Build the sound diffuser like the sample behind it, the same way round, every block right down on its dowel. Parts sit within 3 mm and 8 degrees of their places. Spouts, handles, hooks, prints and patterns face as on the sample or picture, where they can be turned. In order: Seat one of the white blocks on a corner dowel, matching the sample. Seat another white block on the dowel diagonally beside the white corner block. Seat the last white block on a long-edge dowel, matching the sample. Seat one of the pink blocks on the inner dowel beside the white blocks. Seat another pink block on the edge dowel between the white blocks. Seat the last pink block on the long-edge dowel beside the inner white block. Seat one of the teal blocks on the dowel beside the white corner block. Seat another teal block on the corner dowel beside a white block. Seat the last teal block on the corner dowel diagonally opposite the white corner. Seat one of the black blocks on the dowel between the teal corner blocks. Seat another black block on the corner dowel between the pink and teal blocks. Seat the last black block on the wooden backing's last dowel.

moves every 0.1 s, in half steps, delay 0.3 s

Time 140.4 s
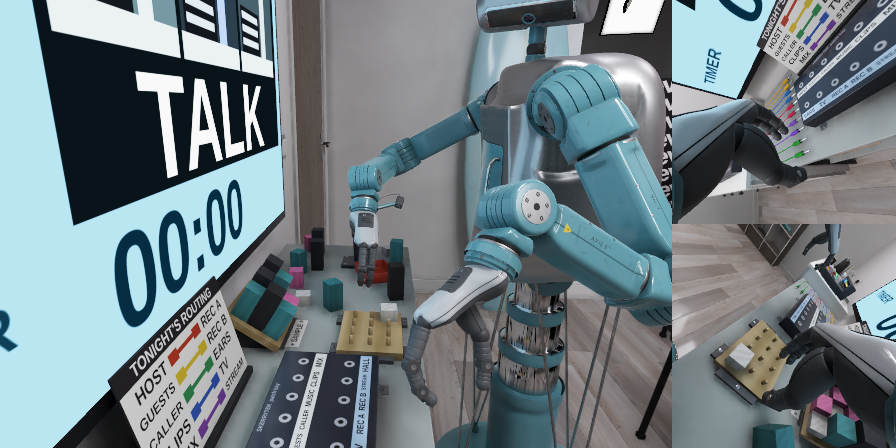C515 R511591477492600502493501400058t515511624i521584626m504584625e545538564 L531579359510594467596500527058t515490624i521417625m504416625e613564389

R405514557500492520500
R413530553500492520500
R423544548499492518500
R450554533499494516500
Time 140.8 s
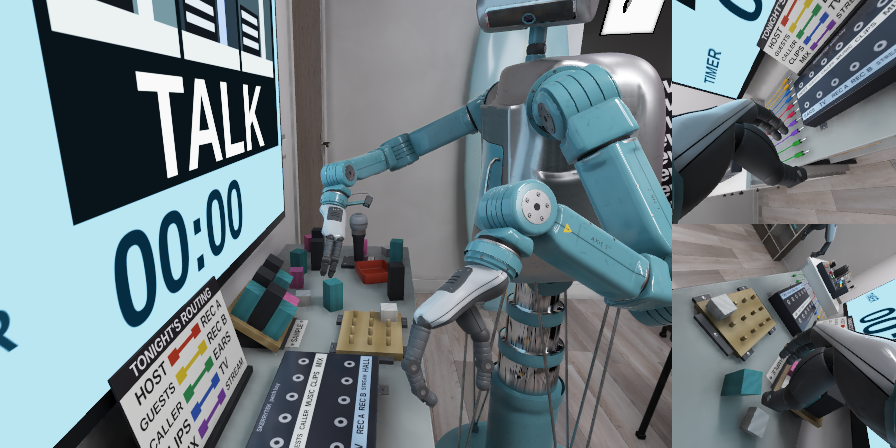C515 R491591489479598501498501400058t515510624i521584626m504583625e544535567 L531579359510594467596500527058t515490624i521417625m504416625e613564389

R476554518501496512500
R492534506
hold
hold
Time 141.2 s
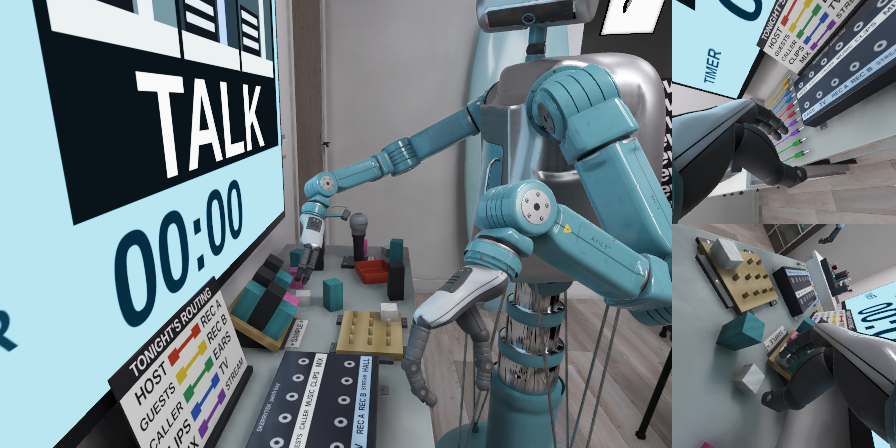C515 R477600498468595499503500400058t515510624i521584626m504583625e545538563 L531579359510594467596500527058t515490624i521417625m504416625e613564389

hold
R503522500498500501500t500507500i500495500m500494500
R504544499t500512500i500490500m500489500e505516486
R504552499t500512500i500488500m500488500
R503542500t500511500i500487500m500488500
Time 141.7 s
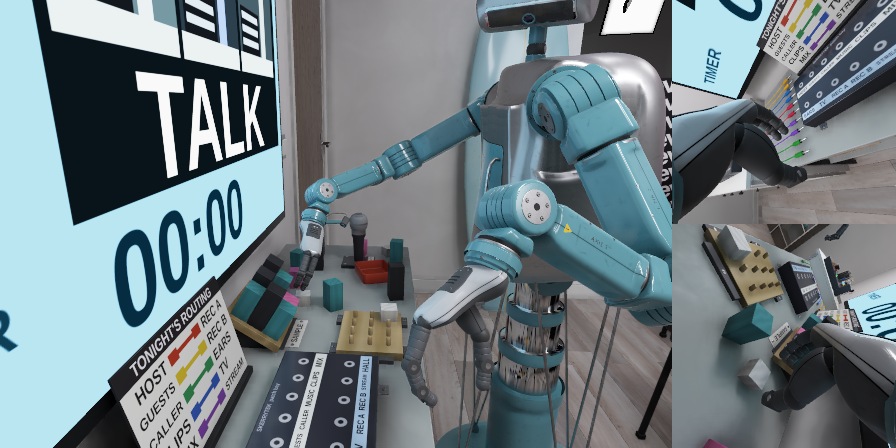C515 R476603498466594499504501400058t515510624i521584626m504583625e545540561 L531579359510594467596500527058t515490624i521417625m504416625e613564389

R502526499t500510500i500487500m500488500
R503512500t501499500i500496500m501500500
R500508503t502511497i500495498m501498498
Rt503524493i499489496m501495497
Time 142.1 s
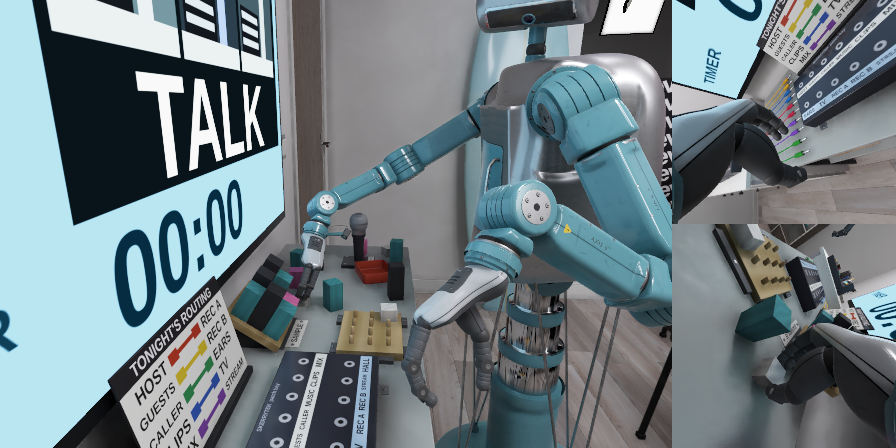C515 R477612498466594498504500400034t515522624i521571626m504571625e547543558 L531579359510594467596500527058t515490624i521417625m504416625e613564389

R500504500t504531490i499483494m500491497
Rt503528491m500491497
Rt504530490i499480493m500489496
Ri499481494
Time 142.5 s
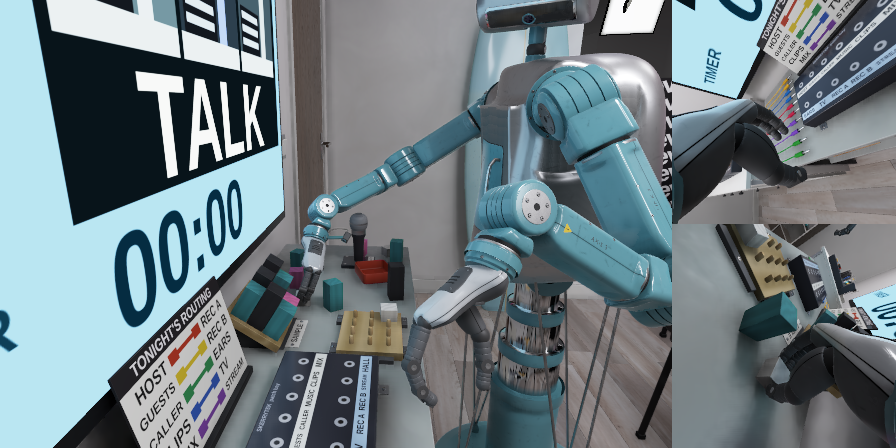C515 R477614498465594498504500400031t515523624i521569626m504570625e547544557 L531579359510594467596500527058t515490624i521417625m504416625e613564389

Rm500489497
R500492500
R502472499
R503444498
R510422493500504500500 L500500500
R520410480500506500500
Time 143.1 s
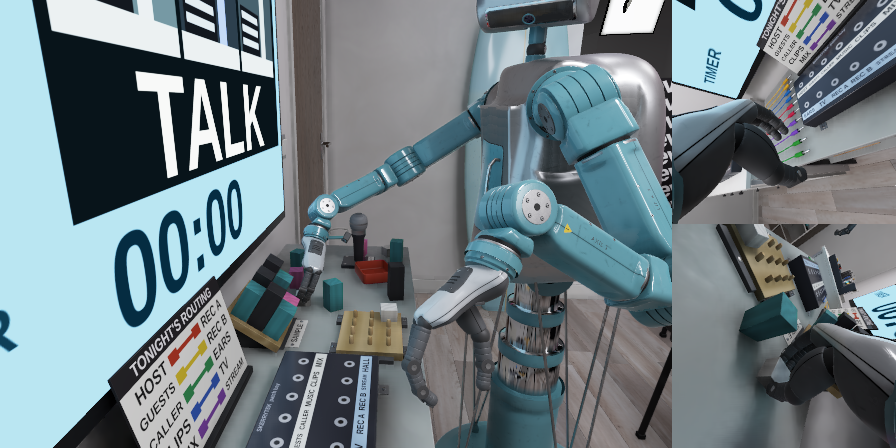C515 R477613498466594499504500400030t515524624i520568625m504569625e547544557 L531579359510594467596500527058t515490624i521417625m504416625e613564389

R535410464500506500500e489460538
R553426447500506500500e491466524
R569450435499508498500
R579476425499508498500
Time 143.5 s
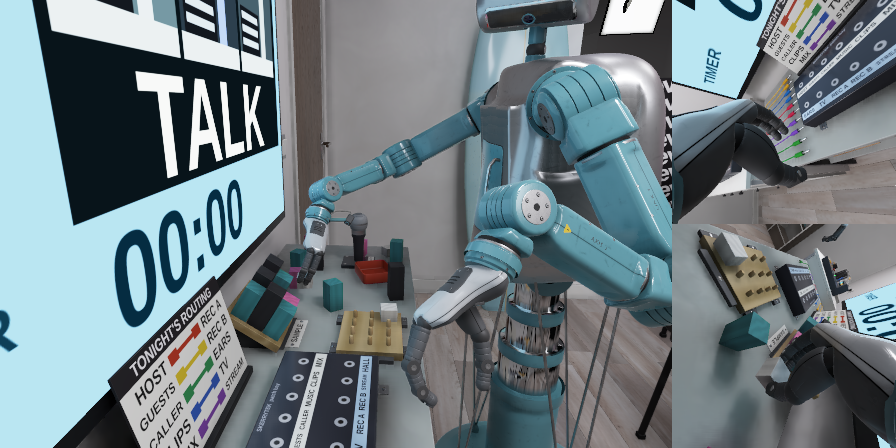C515 R479599496465594500501500400030t515524624i520568625m504569625e545538565 L531579359510594467596500527058t515490624i521417625m504416625e613564389

R581496421499508498500
R581510421499508498500t502530490i500481494
R581518421499508498500
R575530426500508500500
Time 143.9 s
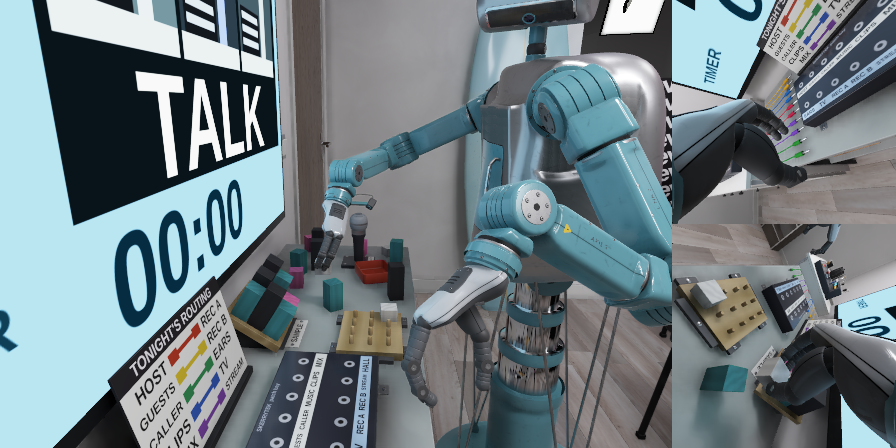C515 R492587483465594501496500400030t515524624i520568625m504569625e544535568 L531579359510594467596500527058t515490624i521417625m504416625e613564389

R565542436500506500500
R546548455500506500500
R526548475
R511538492
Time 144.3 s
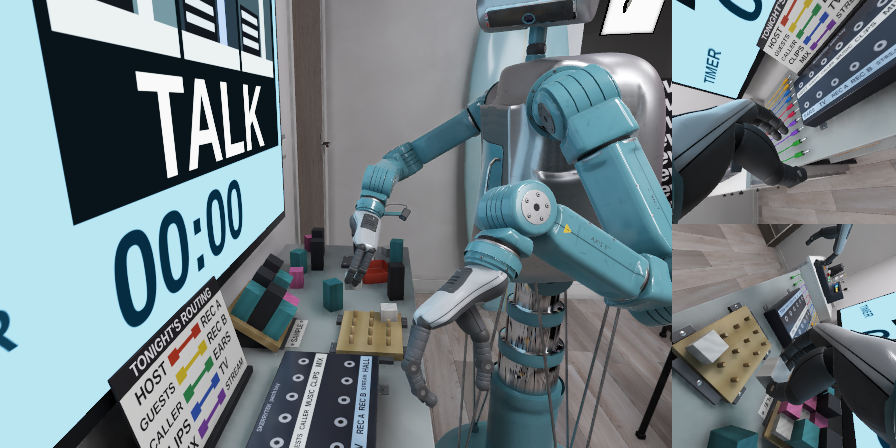C515 R508591467465594503491500400030t515524624i521568625m504569625e546542558 L531579359510594467596500527058t515490624i521417625m504416625e613564389

R503518498
hold
hold
R500498500499498498500
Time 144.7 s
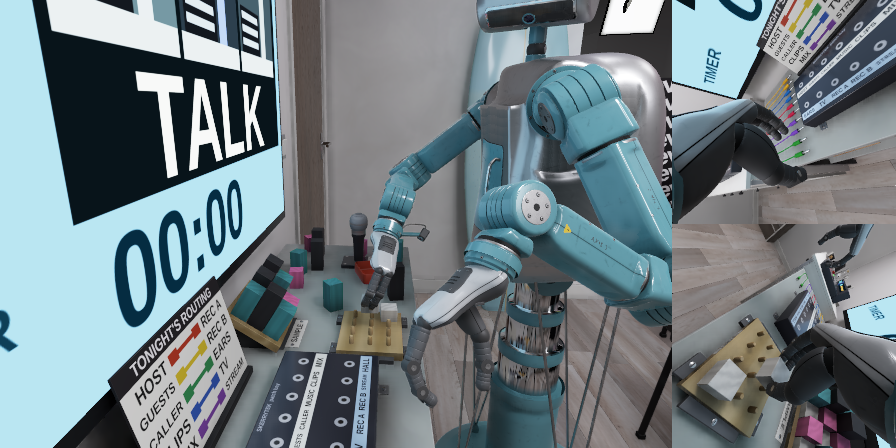C515 R515600461466594504488500401030t515524624i521568625m504569625e550549552 L531579359510594467596500527058t515490624i521417625m504416625e613564389

R499500498
R500510500
R500518500
R502520503
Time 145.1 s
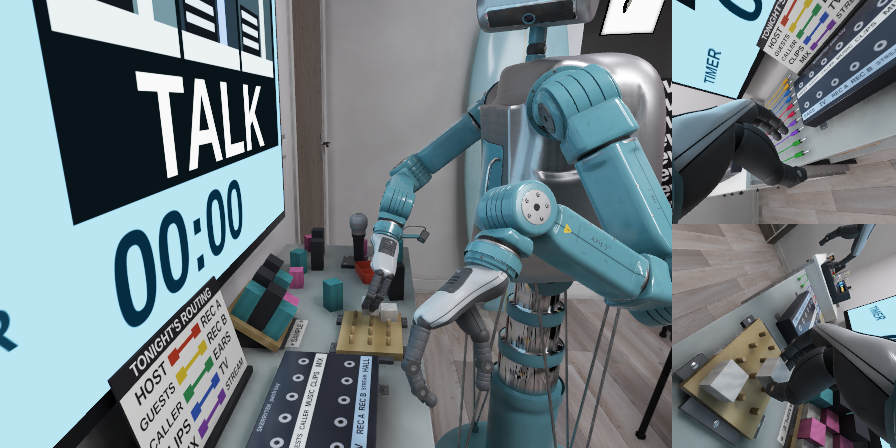C515 R515601461466594503489499401030t515524624i521568625m504569625e550549552 L531579359510594467596500527058t515490624i521417625m504416625e613564389

R505518504
R504516502
R501516502
R501516502500502500500
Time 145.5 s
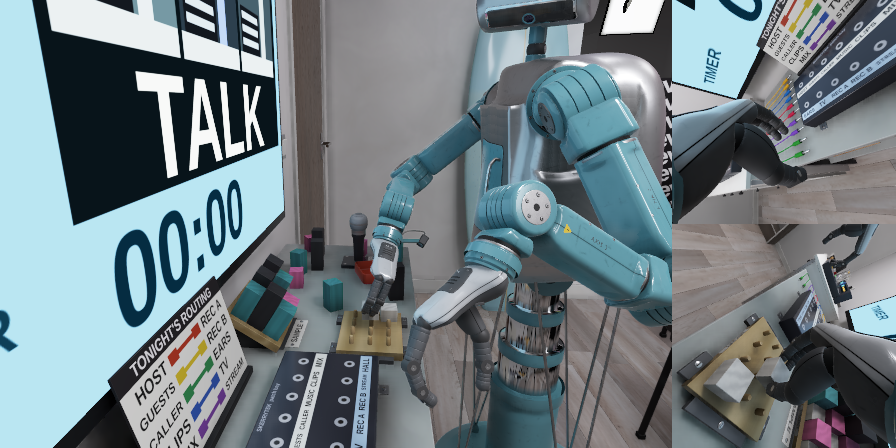C515 R515604461466594503489499401030t515524624i521568625m504569625e551550552 L531579359510594467596500527058t515490624i521417625m504416625e613564389

R502516503
R501516504500502500500
hold
hold
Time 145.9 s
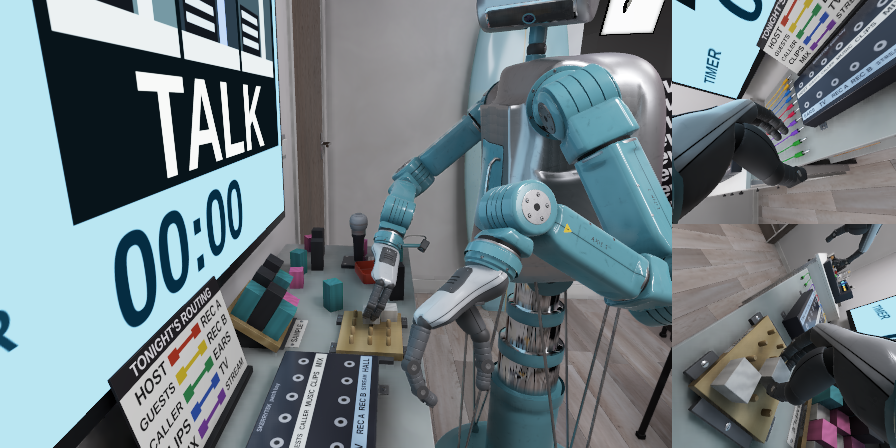C515 R516606461466594503488499401030t514524624i521568625m504569625e552551552 L531579359510594467596500527058t515490624i521417625m504416625e613564389

R500510503t503523494i500486496m500491497
R500506503t501508499i500495499m500497499
R498504501t500499500i500501500m500501500
R498498501499500498500t500499500i500501500m500501500
R494474502500500490500t500499500i500502500m500502500
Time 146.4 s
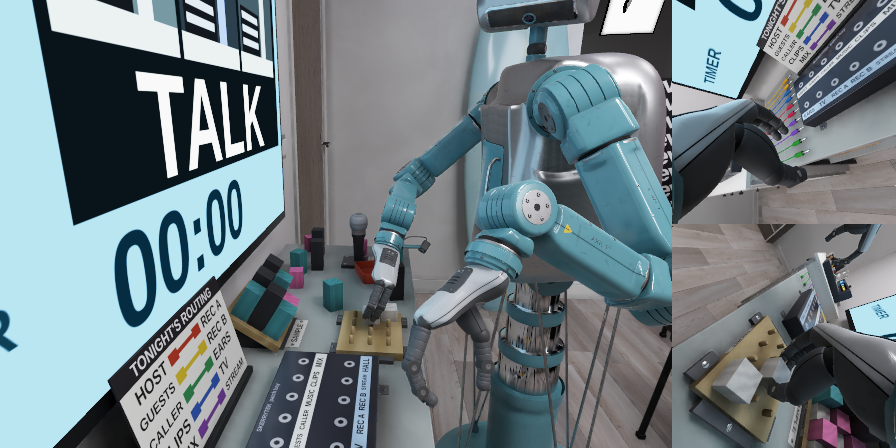C515 R516607461465594503488498401031t513523624i521568625m503569625e553552552 L531579359510594467596500527058t515490624i521417625m504416625e613564390

R490452503500500480500t500498500i500502500m500502500
R493458500t500497500i500503500m500503500
R497484500500500493500t501498500
Rt502499500
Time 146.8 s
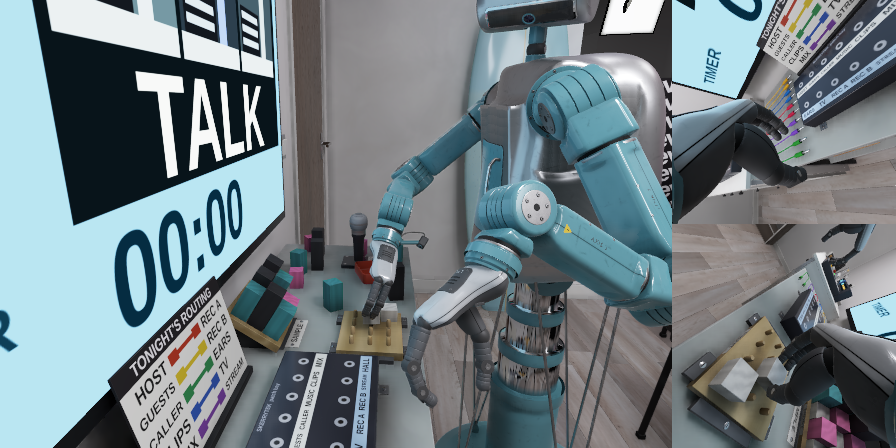C515 R515603461470595503488499401035t513521624i521571625m503572626e552551553 L531579359510594467596500527058t515490624i521417625m504416625e613564389

R500500500t502500500
Rm501500500
R500500500500500497500t501507500i500494500m501494500
R498502501500500493500t501512500i500488500m500488500
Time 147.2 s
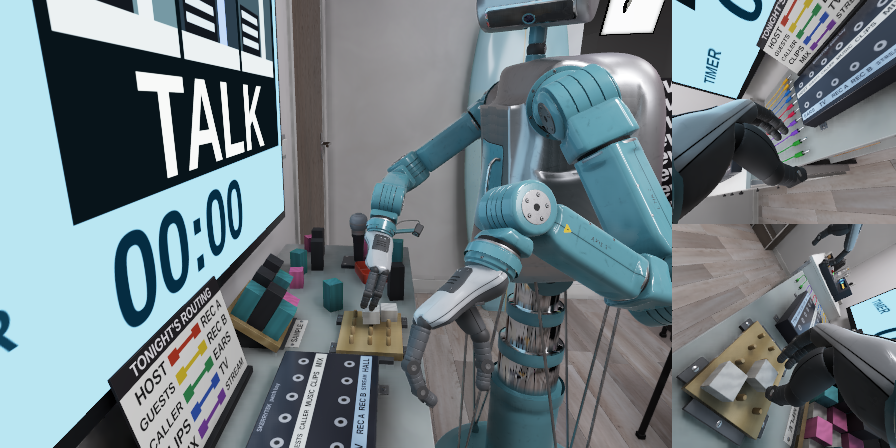C515 R515600461475597502488499401040t514519624i521574626m503574626e549547553 L531579359510594467596500527058t515490624i521417625m504416625e613564389

R497502500500502490500t500512500i500487500m500487500e490490497
R497502500499502488500t500511500m500488500
R497502500500500487500t500503500i500494500m500494500
R498502501500500487500t500504500m500497499
R498500501500500487500t500501499i500498499m500498499
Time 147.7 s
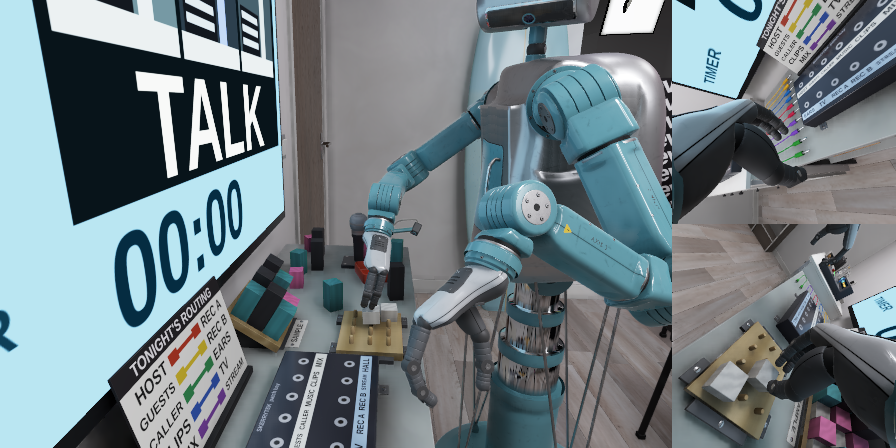C515 R515600461479598503487500401020t515529624i521563626m504564626e548546552 L531579359510594467596500527058t515490624i521417625m504416625e613564389

R497500500499500486500i500499499
R497502500499500486500i500499500m501500500
R497502500500500487500t500501500i500499500m500501500
R497502500500500487500
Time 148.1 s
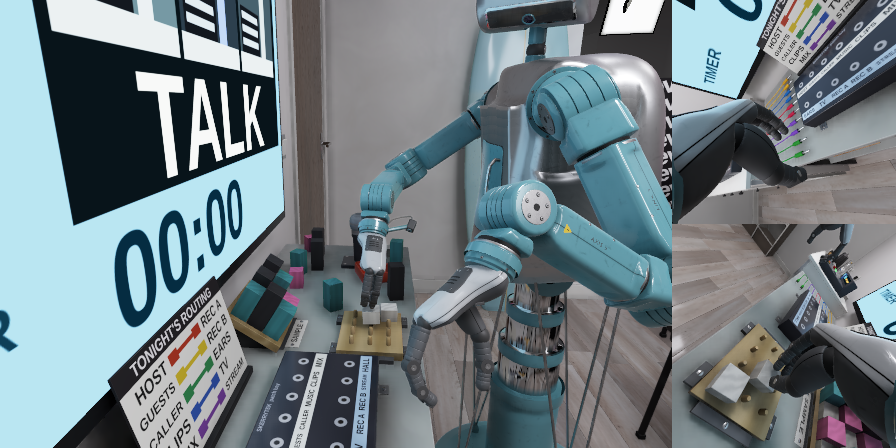C515 R515600462489599503487501401008t515535624i521557625m504557625e547545551 L531579359510594467596500527058t515490624i521417625m504416625e613564389

R497502500500500487500
R500504500500500490500
R501510502
R502520503
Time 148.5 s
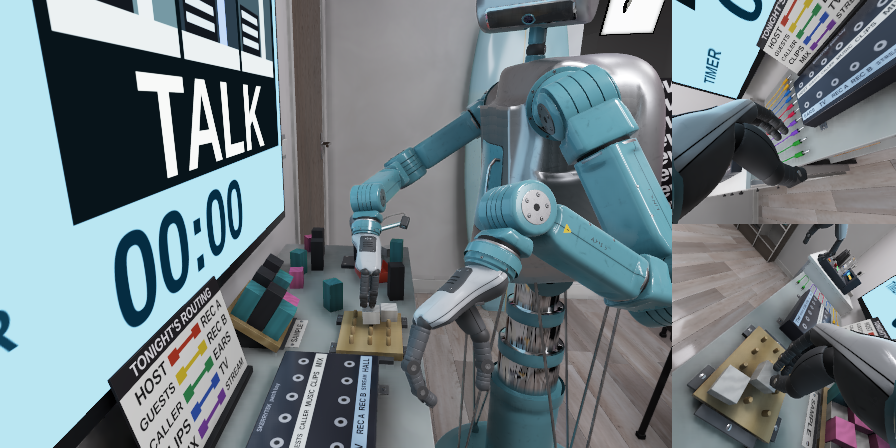C515 R515601461499600502487502401007t515535624i521556625m504557625e546544549 L531579359510594467596500527058t515490624i521417625m504416625e613564389

R504530505
R502540509
R504552512504500499500m500500501
R504554512
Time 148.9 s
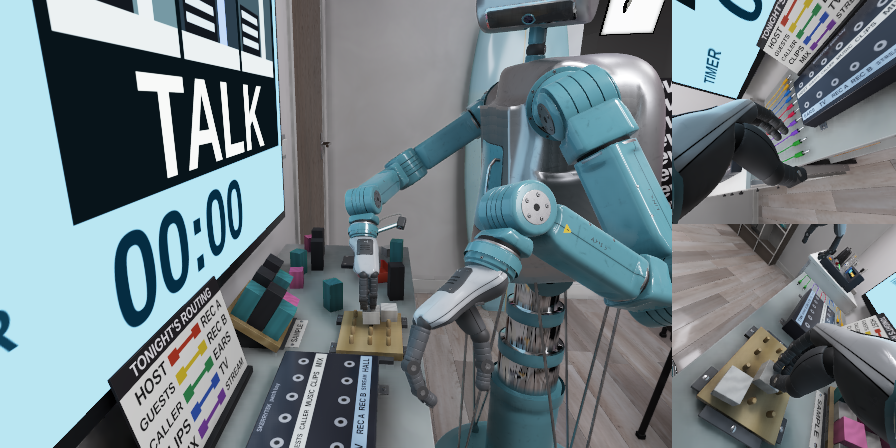C515 R515602461503600502487502401006t515536624i521555625m504557625e546545548 L531579359510594467596500527058t515490624i521417625m504416625e613564389

hold
hold
hold
R502508506502500499500t500498500i500504501m500504501
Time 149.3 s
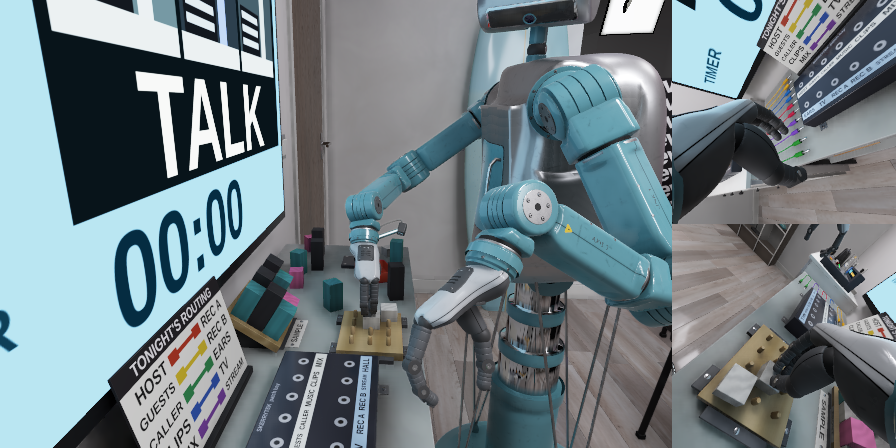C515 R515605461503600501487502401005t515535624i521554624m504556624e547546547 L531579359510594467596500527058t515490624i521417625m504416625e613564389

R500476503500500500500t500489501i500514502m500513502
R499454498498504501500t500479501i500523501m500519501
R500440500500506503500t500478500i500524500m500519500e484472519
R504428512501508504500t500485500m500516500
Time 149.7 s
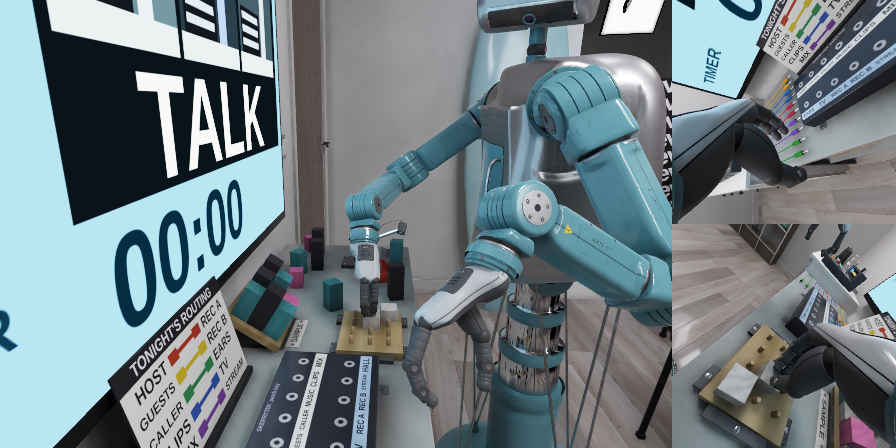C515 R515605462503600503487503401008t515534624i521557625m504558625e547546547 L531579359510594467596500527058t515490624i521417625m504416625e613564389

R506420528501512504500
R511434562501516504500i500502500
R517458592501518504500
R522476609502520506500
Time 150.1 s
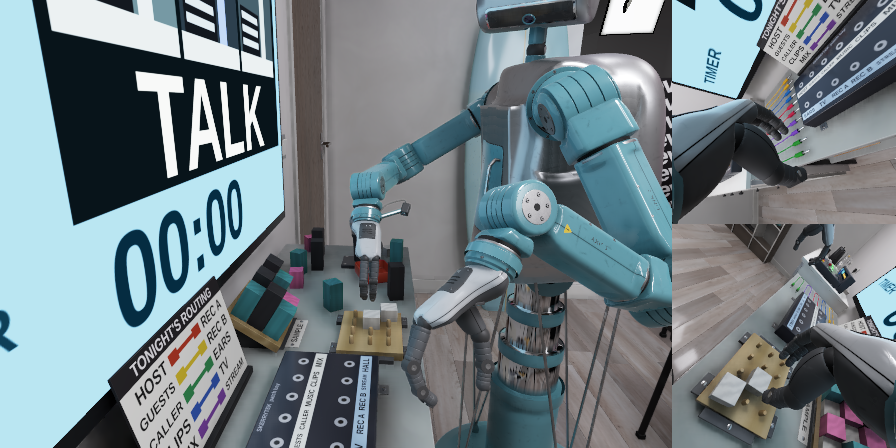C515 R515592463500600502482502402055t515512624i521583625m504581626e544541551 L531579359510594467596500527058t515490624i521417625m504416625e613564389

R524486612502520506500
R524490612502520506500
R521490612502520506500
R521488612504520505500
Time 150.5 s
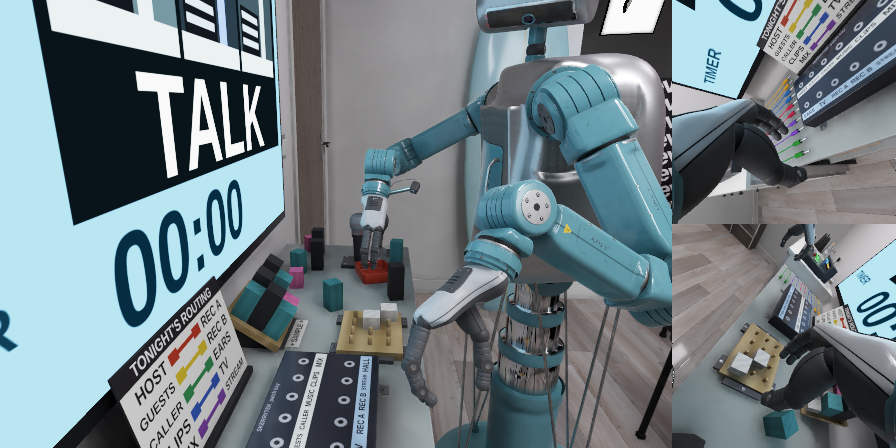C515 R519583482496600503469501405058t515510625i521584625m504583626e547539570 L531579359510594467596500527058t515490624i521417625m504416625e613564389

R521488612504520505500
R523490613504520505500e575466589
R523490613504522505500e580458583
R521488612505522506500
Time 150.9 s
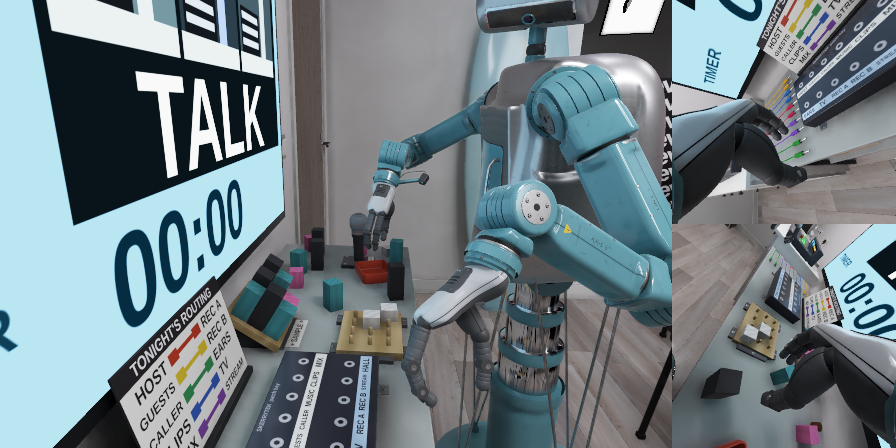C515 R524580506492600505455501411058t515510625i521584626m504583626e559537591 L531579359510594467596500527058t515490624i521417625m504416625e613564389

R521488612505522506500
R521490612504522505500
R521488612505522504500
R523488613506522505500
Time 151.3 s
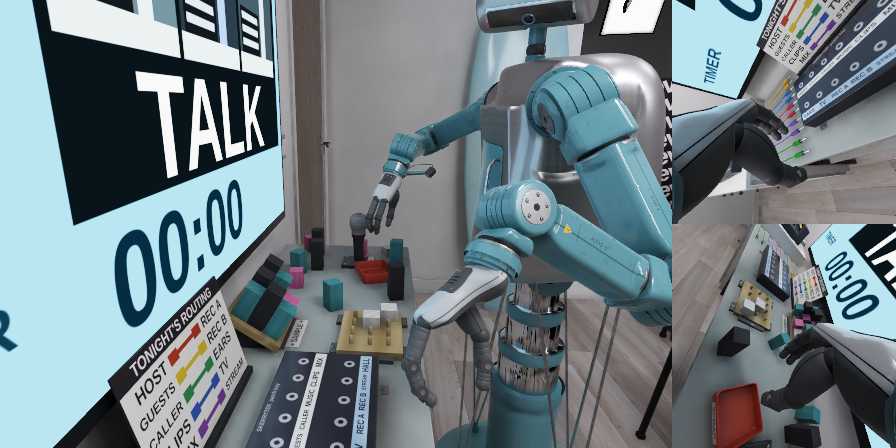C515 R529578529489599509442500419058t515510625i521584626m504583626e576529608 L531579359510594467596500527058t515490624i521417625m504416625e613564389

R521488612506520505500
R521490612506520505500
R521490612505522504500
R521496612505522504500
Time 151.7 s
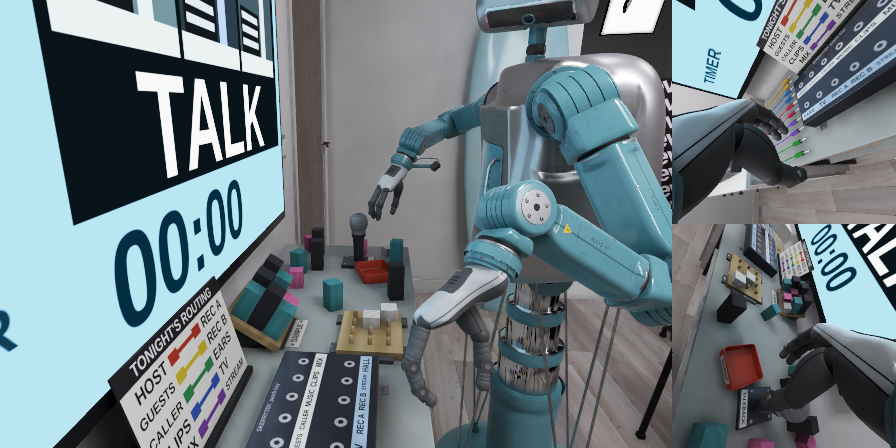C515 R533575553487598514430500429058t515510625i521584626m504583626e597517619 L531579359510594467596500527058t515490624i521417625m504416625e613564389

R518510604506520505500
R515550576506520505500
R511588544505520504500
R507608520504518502500
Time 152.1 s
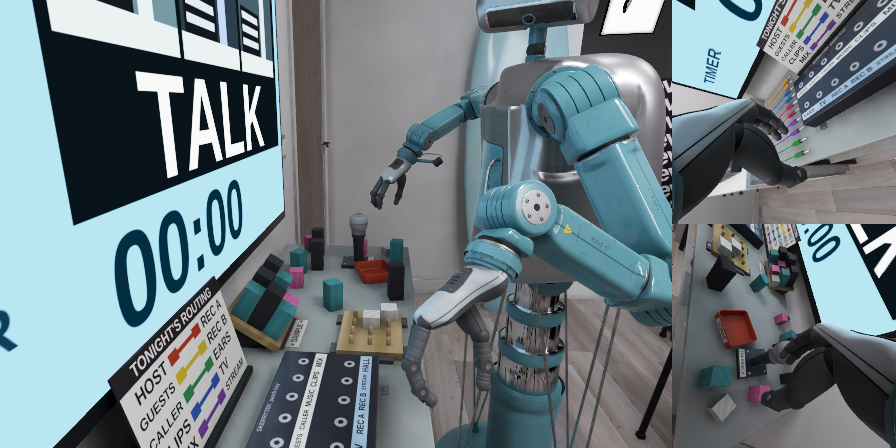C515 R538574576486597520420500440058t515510625i521584626m504583626e616501621 L531579359510594467596500527058t515490624i521417625m504416625e613564389

R505606506504516502500
R503588500505512504500
R500566497504510502500
R499536498
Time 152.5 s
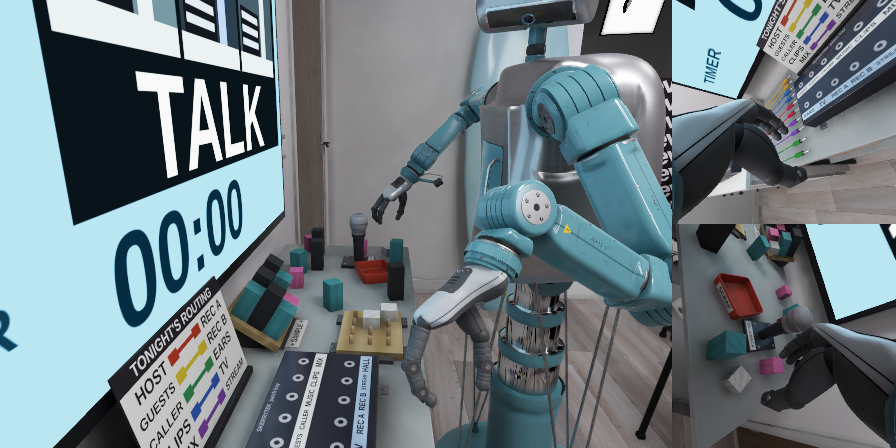C515 R540592585487596525412500452058t515510625i521584626m504583626e616503621 L531579359510594467596500527058t515490624i521417625m504416625e613564389

hold
R500500500
R500500500
hold
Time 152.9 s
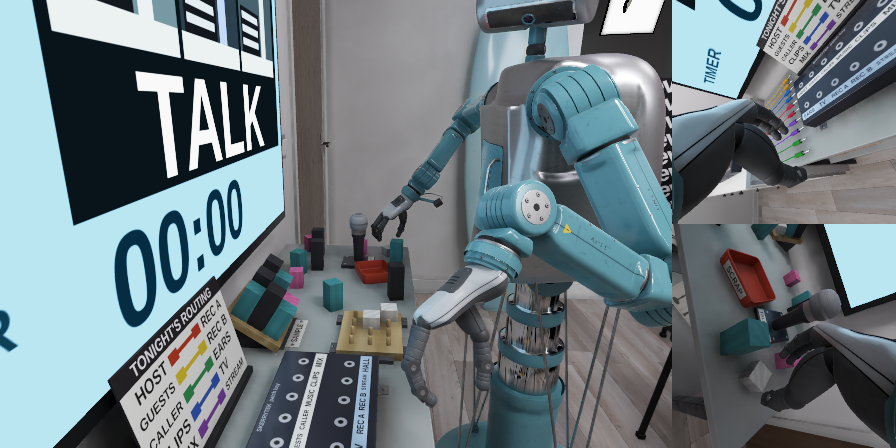C515 R540603585487595527410500457058t515510625i521584626m504583626e610512621 L531579359510594467596500527058t515490624i521417625m504416625e613564389

R500512500t500506500i500495500m500494500
R500532500501502502500t500512500i500489500m500488500
R502546499t500512500i500488500m500487500
R500548497t500511500i500488500m500487500
R500534497t500510500i500487500m500488500
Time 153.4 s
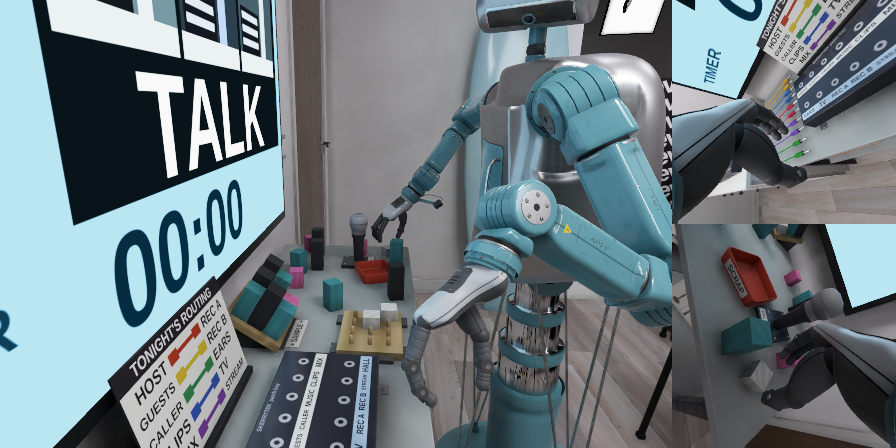C515 R540605585487595527410500457052t515513625i521581626m504580626e610512621 L531579359510594467596500527058t515490624i521417625m504416625e613564389

R502518499t500501500i500497500m500499500
Rt501512497i500495498m500496498
R501506502t503524493i500489496m500494496
R500504500t504532489i499483494m500490495
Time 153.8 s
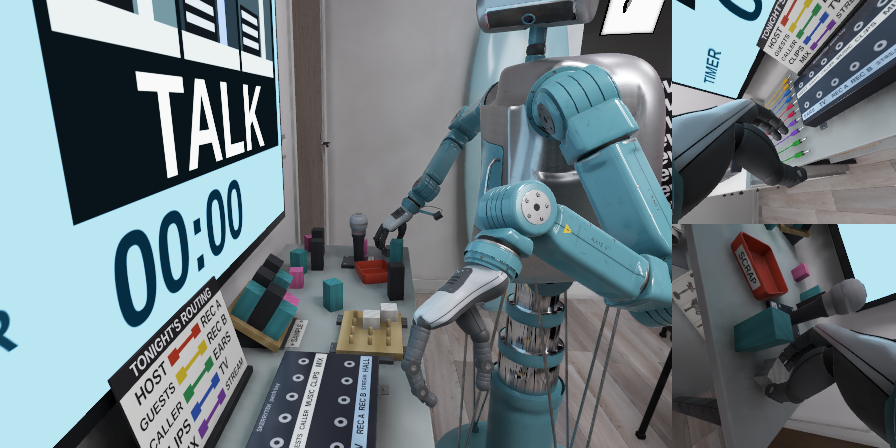C515 R540613585486595528410500457032t515521625i521568626m504567627e607518620 L531579359510594467596500527058t515490624i521417625m504416625e613564389

Rt503530490
Rt503531490i499480494m501488496
hold
hold
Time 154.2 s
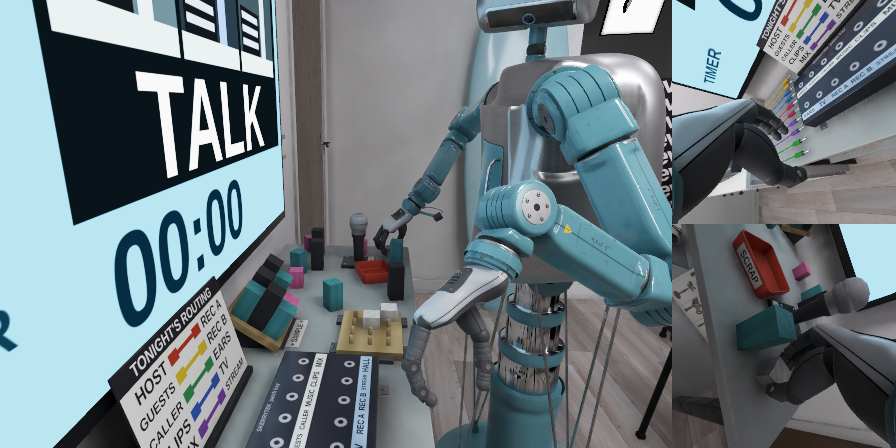C515 R540614585487595528409500458030t515523624i521568625m504568625e607519619 L531579359510594467596500527058t515490624i521417625m504416625e613564389

R500484500
R500462500499498498500
R497432500500494500500
R498414497500490500500
R496400495500486500500
